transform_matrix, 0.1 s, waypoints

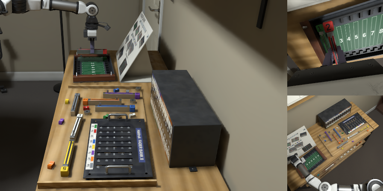R 761 425 883, -1 -1 -100, 16 -99 0, 15. Base. Camera 1013 -1263 1462, 2 89 -45, 100 0 5
matrix: 0.988 0.155 -0.006 0.761 0.155 -0.988 -0.005 0.425 -0.007 0.004 -1.000 0.883; gripper: 0.015
base: 0.000 0.000 0.000

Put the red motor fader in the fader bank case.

matrix: 0.983 0.182 0.001 0.761 0.182 -0.983 0.001 0.429 0.001 -0.001 -1.000 0.855; gripper: 0.000
